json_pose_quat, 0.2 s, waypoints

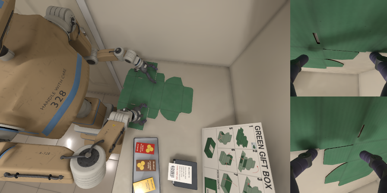R 423 19 874, 37 39 -85, -7 92 39, 72, tips 0 -45 147, 0 44 147. L 456 319 861, 71 -5 -70, -2 100 -9, 105, tips 0 61 146, 0 -60 147. Base. Camera 486 -216 1670, -9 40 -91, 99 14 -4
{"right": {"position": [0.423, 0.019, 0.874], "rotation": [0.192, 0.002, 0.961, 0.201], "gripper": 0.072, "thumb": [0.000, -0.045, 0.147], "index": [0.000, 0.044, 0.147]}, "left": {"position": [0.456, 0.319, 0.861], "rotation": [0.384, -0.025, 0.922, -0.036], "gripper": 0.105, "thumb": [0.000, 0.061, 0.146], "index": [0.000, -0.060, 0.147]}, "base": [0.000, 0.000, 0.000]}

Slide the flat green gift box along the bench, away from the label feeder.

{"right": {"position": [0.407, 0.022, 0.871], "rotation": [0.174, -0.024, 0.961, 0.213], "gripper": 0.075, "thumb": [0.000, -0.047, 0.146]}, "left": {"position": [0.424, 0.324, 0.860], "rotation": [0.379, -0.048, 0.924, -0.029], "gripper": 0.106, "thumb": [0.000, 0.062, 0.146]}}
